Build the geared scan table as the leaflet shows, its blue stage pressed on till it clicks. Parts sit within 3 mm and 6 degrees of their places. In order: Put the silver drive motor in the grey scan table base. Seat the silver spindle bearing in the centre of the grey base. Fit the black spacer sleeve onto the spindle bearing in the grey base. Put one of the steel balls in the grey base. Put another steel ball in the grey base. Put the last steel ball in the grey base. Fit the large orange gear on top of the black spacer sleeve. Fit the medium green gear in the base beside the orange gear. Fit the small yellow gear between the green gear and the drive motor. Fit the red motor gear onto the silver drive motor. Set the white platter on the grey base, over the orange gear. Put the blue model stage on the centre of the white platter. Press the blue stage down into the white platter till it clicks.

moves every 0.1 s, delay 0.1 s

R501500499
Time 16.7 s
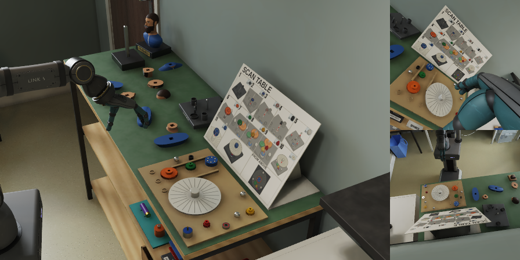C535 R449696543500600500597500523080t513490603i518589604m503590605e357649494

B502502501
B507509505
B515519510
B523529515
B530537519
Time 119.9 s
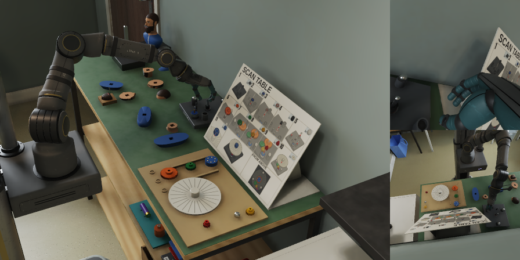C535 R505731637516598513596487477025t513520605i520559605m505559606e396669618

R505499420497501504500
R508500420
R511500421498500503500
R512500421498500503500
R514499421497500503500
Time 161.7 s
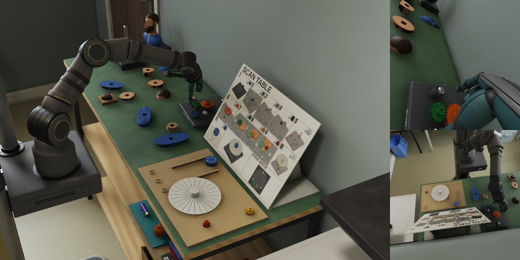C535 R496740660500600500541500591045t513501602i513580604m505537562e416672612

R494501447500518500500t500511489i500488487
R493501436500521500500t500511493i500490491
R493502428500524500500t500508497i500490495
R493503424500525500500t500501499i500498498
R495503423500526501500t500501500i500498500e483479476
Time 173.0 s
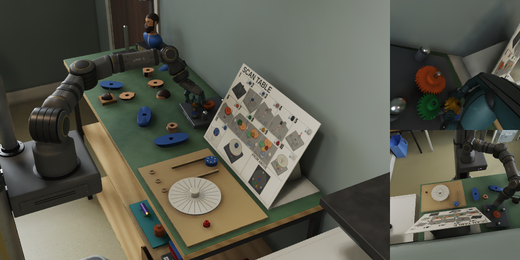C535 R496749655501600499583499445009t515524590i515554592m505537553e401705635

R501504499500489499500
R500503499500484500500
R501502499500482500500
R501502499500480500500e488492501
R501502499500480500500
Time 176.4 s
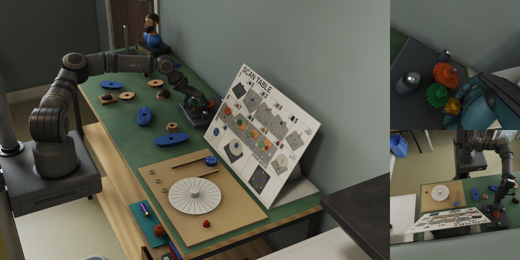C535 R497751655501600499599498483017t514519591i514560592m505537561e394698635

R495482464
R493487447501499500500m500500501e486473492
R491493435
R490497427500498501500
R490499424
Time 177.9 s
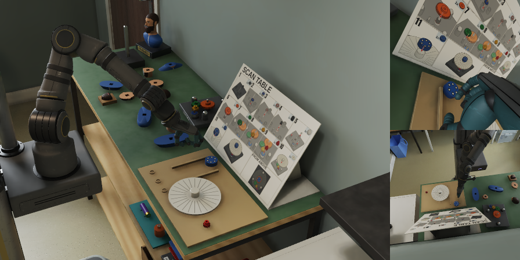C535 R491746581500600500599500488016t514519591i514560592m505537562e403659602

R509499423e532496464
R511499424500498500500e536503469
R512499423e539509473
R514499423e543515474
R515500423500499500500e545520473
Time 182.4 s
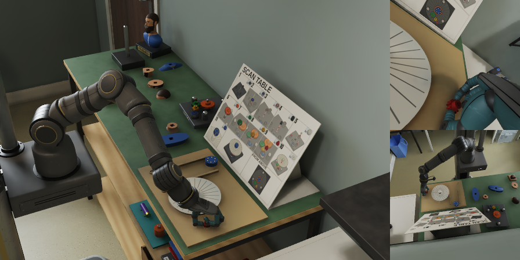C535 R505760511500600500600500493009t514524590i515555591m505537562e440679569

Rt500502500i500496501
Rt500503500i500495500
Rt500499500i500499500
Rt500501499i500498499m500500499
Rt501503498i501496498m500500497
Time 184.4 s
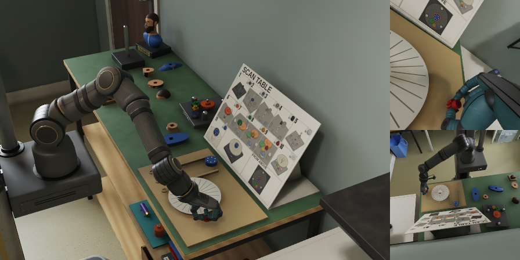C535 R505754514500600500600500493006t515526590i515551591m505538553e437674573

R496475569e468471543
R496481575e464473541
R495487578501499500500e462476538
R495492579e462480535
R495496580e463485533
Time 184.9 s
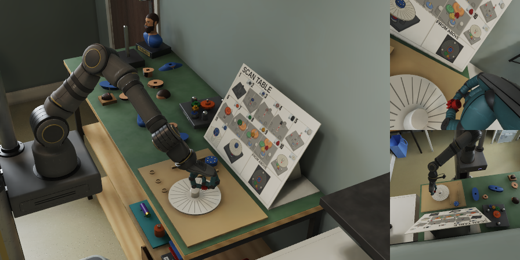C535 R503745540500600500600500493006t515526590i515551591m505538553e423664589

R495498581500500500500e465489532
R495500581e467494532
R495500580e469498533
R495500580e470504536
R495500580e471510539
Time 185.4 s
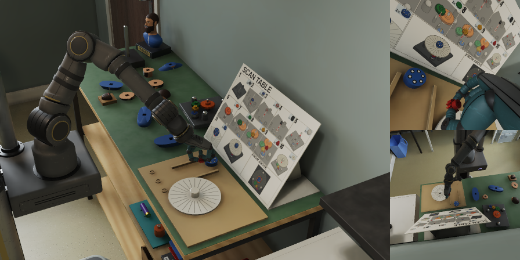C535 R501744568501600500600499493006t515526590i515551591m505538553e413661598

R495500581e472516542
R495500581500500499500e472521544
R495499581e472526544
R495499580e473530542
R495500580e475533539
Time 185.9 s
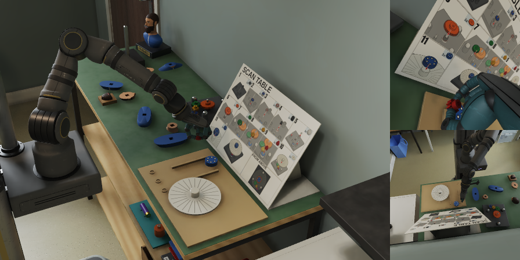C535 R499744601501600499600499493006t515526590i515551591m505538553e400669618

R496500580e478535535
R496500580e481536531
R496500578e484536526
R495502573e488535522
R495504564
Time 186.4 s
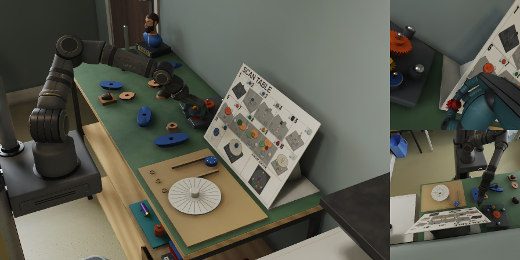C535 R497744632501600499600499493006t515526590i515551591m505538553e393683629

R497506551
R498508537
R499507522
hold
R500502503501499499500
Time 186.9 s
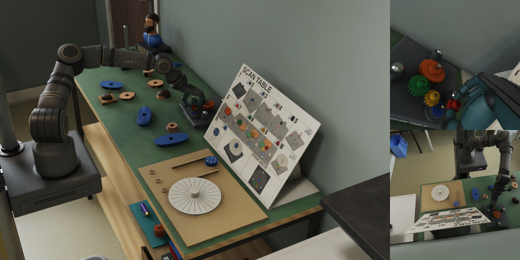C535 R496747649501600499600499493006t515526590i515551591m505538553e392690633

hold
hold
R501499499500500500500
hold
hold
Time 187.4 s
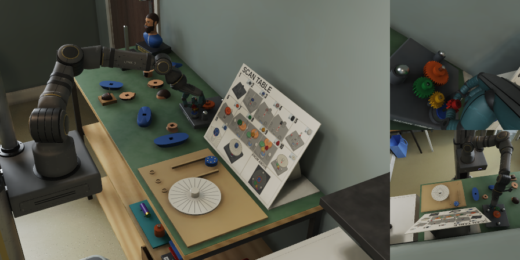C535 R495747650502600500600498494006t515526590i515551591m505538553e392690633

hold
hold
hold
hold
R501500498
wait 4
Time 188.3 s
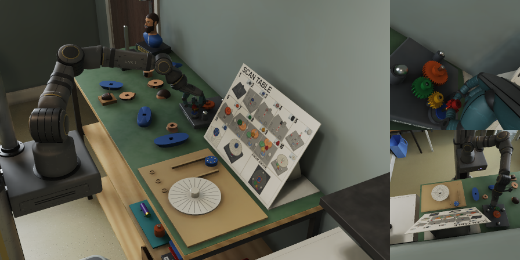C535 R496747649502600499600498494006t515526590i515551591m505538553e392690633

R500501499500500499500
R500503500500500498500t502505498m500500499
R500505500
R500506500500499499500
R500505499500494499500
R501504499500489500500
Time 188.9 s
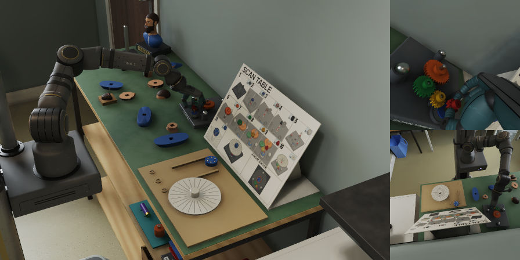C535 R496749649504600499600496495006t516526590i515551591m505538552e392690633

R501503499500484500500
R501502499500482500500
R501502500500480500500
R501502499500480500500e513475483
R501503499500480500500
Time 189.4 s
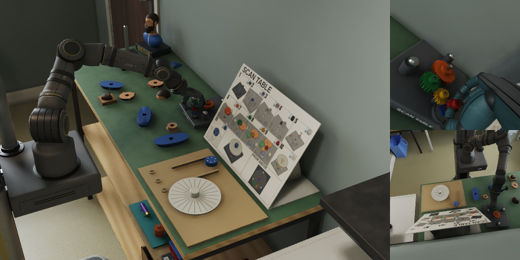C535 R496750649504600500598496518006t516526590i515551591m505538552e395681628

R501502499500481500500
R500501500501486500500t499505498
hold
hold
R500500499500499500500
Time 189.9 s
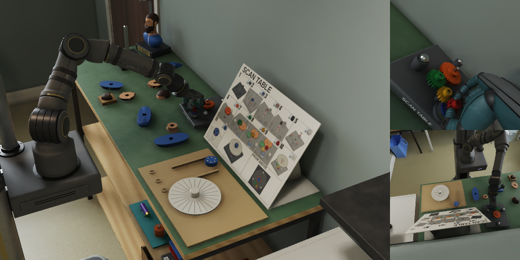C535 R496751650504600501594496534006t515526590i515551591m505538552e399676623

R501500499
hold
R501500499
R500504499
R500507499
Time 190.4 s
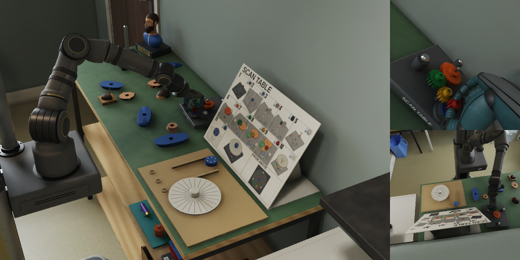C535 R496751649504600501594496535006t515526590i515551591m505538552e399675623

R500508499
hold
hold
hold
Rt500503499i500496498
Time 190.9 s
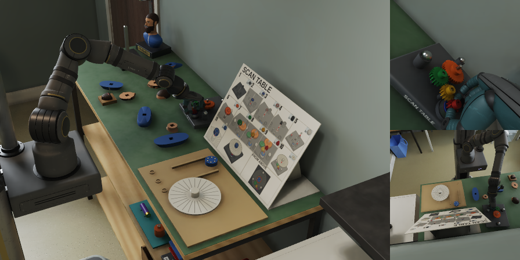C535 R496753649504600501594496535005t515526590i515551591m505538552e400676623

Rt500501500i500498499
Rt500499500i500501500
Rt500498500i500501500
Rt500498500i500502500
Rt500497500i500503500
Rt500496500i500504500
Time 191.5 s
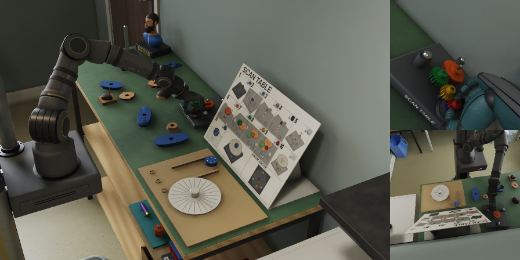C535 R496753649504600501594496535008t515524590i515552591m505538552e400676623

hold
R501499500t500497501i500503501
R501494500t500500501
R501488499t500501500m500500501
R500479499i499501500m500499504
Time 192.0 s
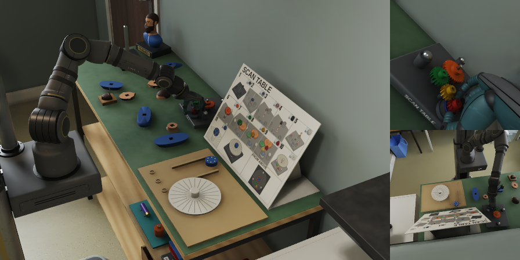C535 R496752650504600501594496535014t515521590i515557591m505538552e400676623

R500472499i499500500m500498506
R500469499t499500501m500499506
R501471499m500500505e492496499
R501479499m500501504
hold
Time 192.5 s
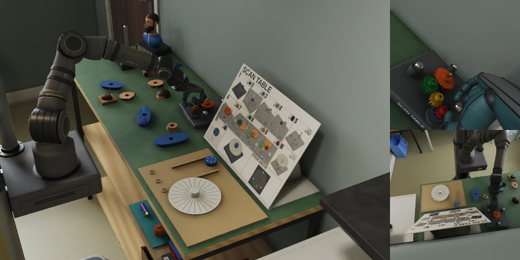C535 R496742649504600501594496535013t514521591i514557591m505536560e397673622

hold
hold
hold
hold
Rt501498503i500504505m500500504
Rt501490510i500513512m499503519
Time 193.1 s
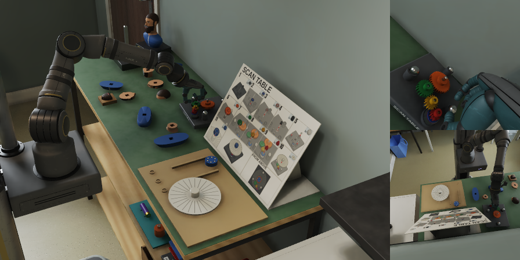C535 R496740649504600501594496535014t514521592i514558593m505537563e397674622

Rt500478513i502524512m499523536
Rt500474509i503524507m499544537
Rt499479502i505517501m501547522
Rt498489499i505508499m502532506
Rt498495499m501515500
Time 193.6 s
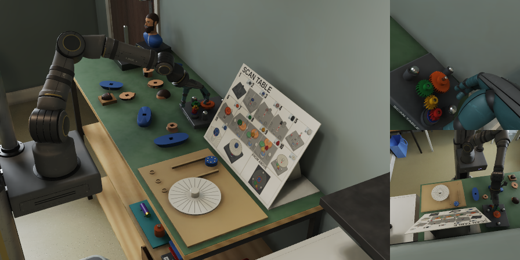C535 R496740649504600501594496535080t514492604i519588604m505584606e397674622

hold
Rt500499500
R500499499t500507501i500497501m500497500
R498499494t500513501i500492501m500491500
R496500486t500515501i500489501m500488500
R493500475500499501500t500512500i500488500m500488500
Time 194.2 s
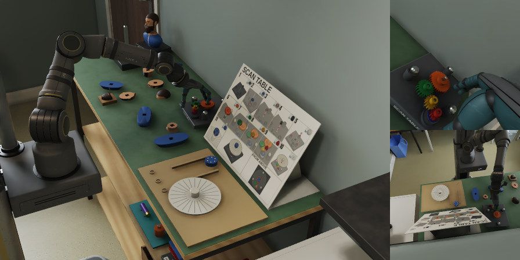C535 R496740649504600501594496535071t513499605i520583606m505583605e396673622

R491500464t500512500i500489500m500488500
R488500452501498501500t500506500i500489500m500488500
R485500441t500505500i500501500m500499500
R484501434501498501500t500508499i500500499m500499499e499466455
R484501429t500502500i500496500m500496500e500469452
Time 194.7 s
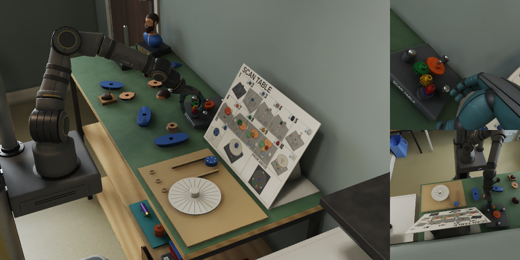C535 R492740633503600502593496536046t513512605i520571606m505570605e395662610

R486502427500498502500t500501500i500497500m500496500e502473451
R488502427500498502500t500498500i500498500m500499500e504477450
R491501426500498502500t500501500i500499500m500499500e505482454
R494501426501498502500t500505500i500497500m500497500e506487460
R497501426501498502500t501500500i500499500m500499500e509493470
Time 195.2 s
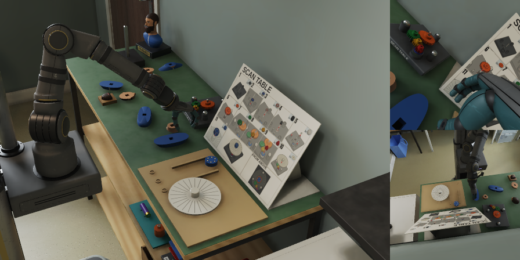C535 R487741606502600503592497539039t513515604i520567605m505566605e397653591

R500501425t500498500i500498500e514498480
R504501426500498501500i500499500e521503491
R507501426500498501500e529508499
R511501426500498501500
R513501427501498501500
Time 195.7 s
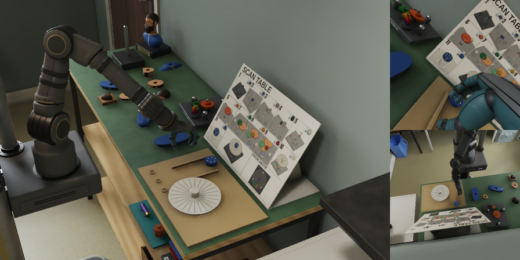C535 R487741578500600504591499541039t513514604i520565605m505566605e405654587

R515501428501498501500
R516501429501498501500
R516501435
R515502442500499501500e541524482
R512502454500499501500e533521484
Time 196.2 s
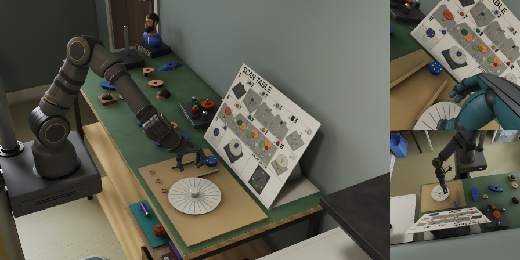C535 R493741551498600505590499543039t513514604i520565605m505566605e422661583

R509503466
R506502479
hold
hold
hold
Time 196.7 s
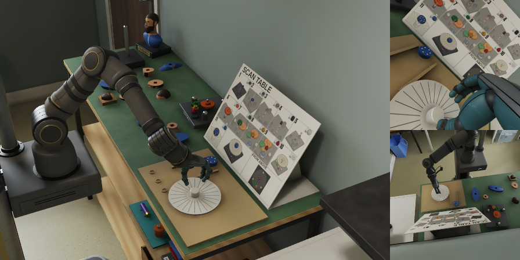C535 R496742540498600505590500544039t513514604i520565605m505566605e429666579

hold
hold
hold
R500500501
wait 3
R500506501
R499514501500500501500
R499523502
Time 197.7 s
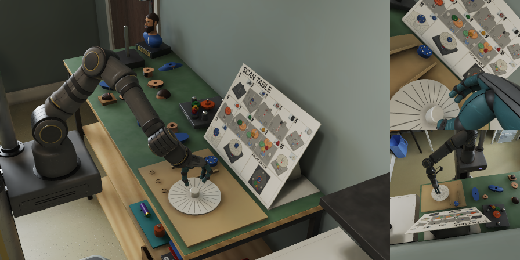C535 R496743541497600505590500544039t513514604i520565605m505566605e429666579

R499528501
R500527501
R500522500
R500514501
hold
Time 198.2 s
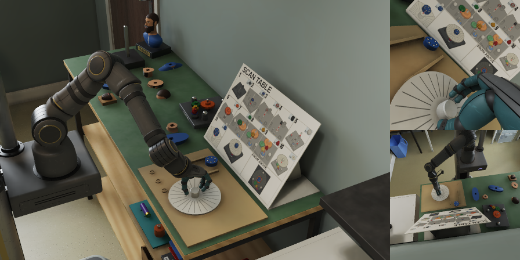C535 R496753541497600505590501544039t513514604i520565605m505566605e432669578

hold
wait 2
Rt500503500i500497500m500497500
Rt500505500i500495500m500495500
Ri500495500m500495500
Rt500504500i500495500m500495500
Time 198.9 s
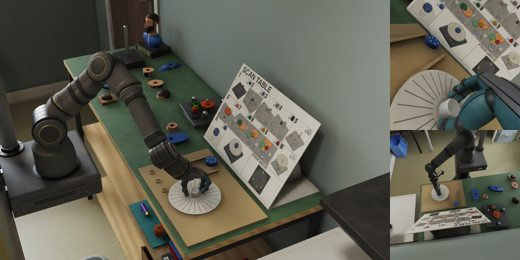C535 R496753541497600505590501544032t513517604i520562605m505562605e432669578

Rt500504500i500495500m500495500
Rt500504500i500495500m500495500
Rt500504500i500494500m500495500
Rt500499500i500496500m500501500
Rt501510497i499496498m500496498
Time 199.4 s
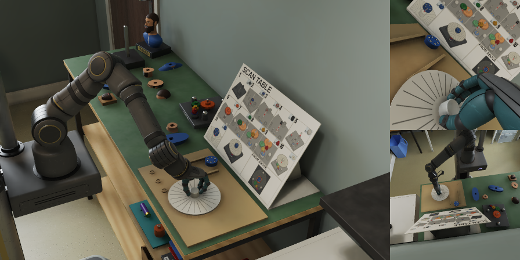C535 R496753541497600505590501544023t513520605i520555606m505557606e432669578

Rt502521494i498492497m500491496
Rt502521493
Rt501518495
Ri499491498m499491497
hold
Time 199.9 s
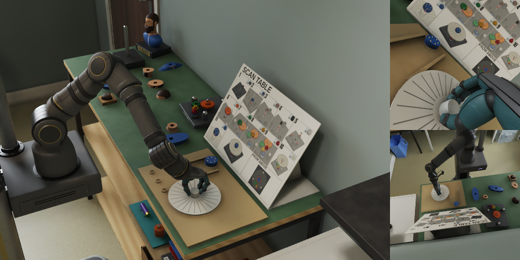C535 R496753541497600505590501544021t513522604i520555605m505556605e432669578

hold
hold
R500493500
R500485501
R499475509
R497467520e478483513
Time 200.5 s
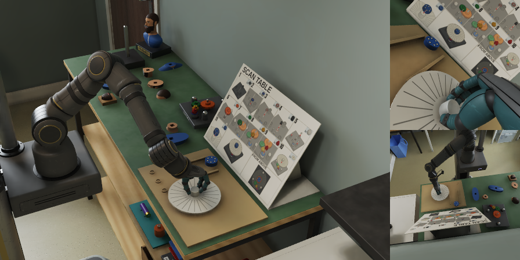C535 R496750541497600505590501544020t513522604i520555606m504556605e431668579

R494465537t501519494i499490497m500490497e468477520
R492466552t502522493i498489496m500489496e458473524
R490471564499500500500t502524491i498488496m500488495e451472522
R489477571t502526490i498488495m500487494e447473517
R488483574e447477511
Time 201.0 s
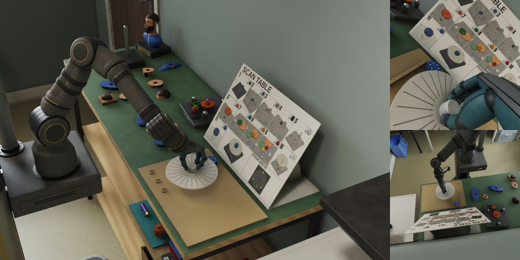C535 R493738560497600504590501544020t513523604i520554605m505556605e416658587

R487488576500500499500e450481505
R487492577
R488495578
R489497578500499500500
R489499579e476498514
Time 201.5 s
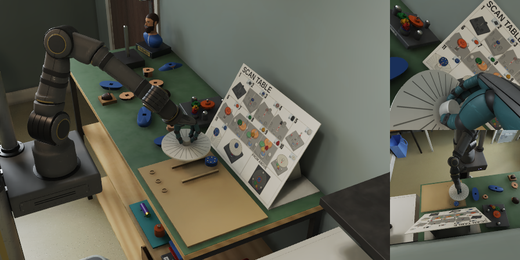C535 R488735589498600503590500544020t512523604i520554605m505556605e399652588

R490499579499499500500e480503524
R491499579e483508533
R494499579e485512538
R496499579500500499500e487517542
R500499579500500499500
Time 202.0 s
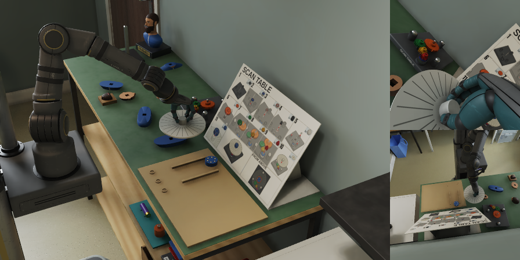C535 R485735619498600502590501544020t513523604i520554605m505556605e392655600

R504499578
R510500577
R516500575499500499500
R526501571
R536503565e530546538
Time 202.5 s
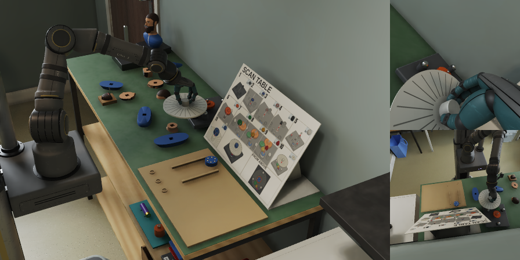C535 R488734645499600501590500544020t512523604i520554605m505556605e392664614

R544505552e540546529
R548507537
R544507521
R536506509
R524503502
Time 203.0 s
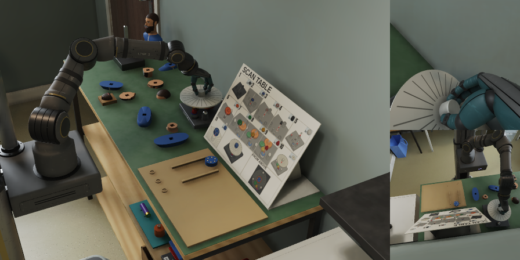C535 R504737663499600500590501544020t512523604i520554605m505556605e408682625

R514501499
hold
hold
hold
hold
hold
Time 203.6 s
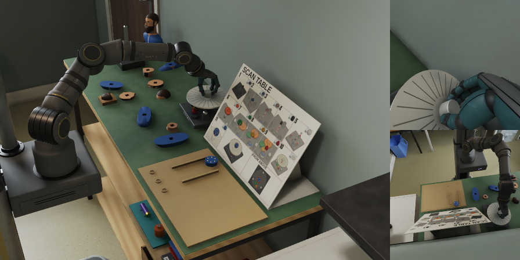C535 R508737663500600501590500544020t512523604i520554605m505556605e411684624

hold
R500498498
R500498498499500500500
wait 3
R501501500500500499500
R501504500499500499500
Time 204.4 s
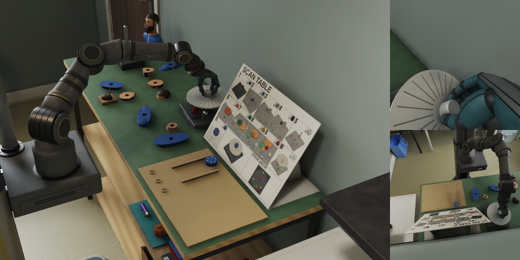C535 R508737663500600500590500544020t512523604i520554605m505556605e411684624

R501506500
R500506500499499499500
R500504499500494500500
R500503499500488500500
R500502499500484500500
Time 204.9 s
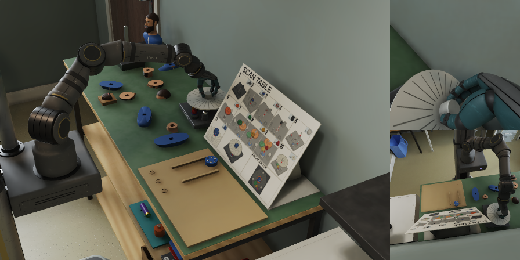C535 R508740663501600499588500548020t513523604i520554605m505556605e412684624

R500502499500481500500
R500502499500480500500
R500501498500480500500
R500501498500480500500
R500501499501481500500
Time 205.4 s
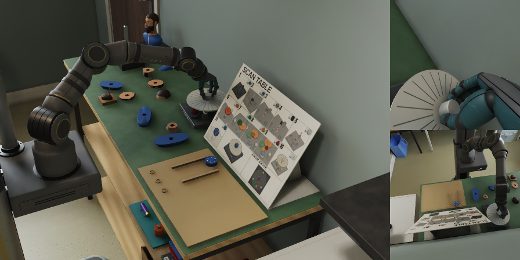C535 R508741663501600499575500567020t512523604i520554605m505556605e415682621

R500501499501486500500
hold
hold
hold
hold
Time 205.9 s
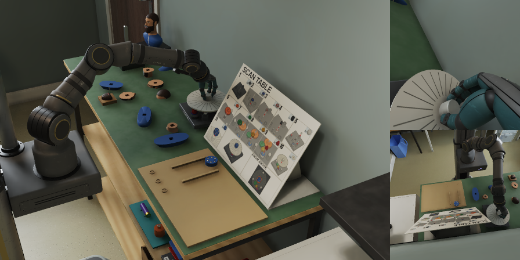C535 R508741663501600500564500577020t512523604i520554605m505556605e419681618

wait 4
R500500500
hold
hold
R500503499e499504504
R500505499e499504504
R500506499
hold
hold
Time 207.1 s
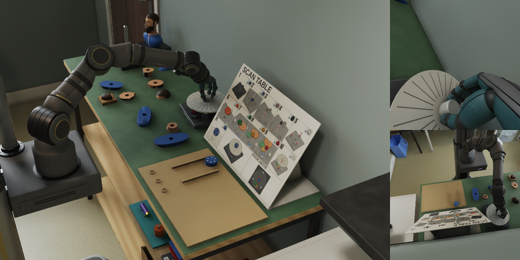C535 R507743663501600500564500577019t512523604i520554605m505556605e419682619

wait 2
Rt502519493i499491497m500490496
Rt501507498i499497499m500496499
Rt500499500i500501500m500501500
Rt500499500i500501500m500501500
Rt500499500i500502500m500502500
Rt500498500i500502500m500502500
Rt500494500i500506500m500505500
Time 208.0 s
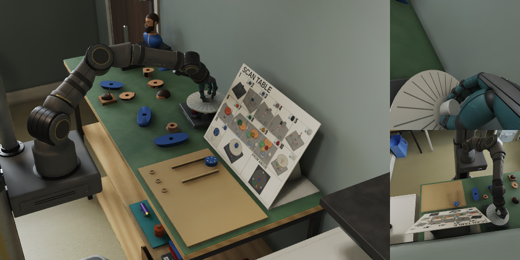C535 R507743663501600500564500577025t512520604i520557605m505559605e419682619

Rt500489500i500511500m500510500
Rt500489500i500512500m500511500
hold
hold
Ri500502500
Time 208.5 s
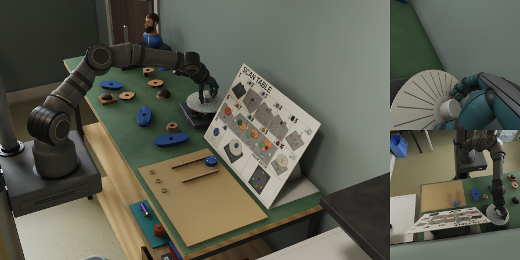C535 R507743663501600500564500577049t512508604i520570605m505571605e419682619

Rt501499500
hold
R500498499
R500493499
R500486498
R497479490500497500500
R493475478500494500500
R487477460500491500500
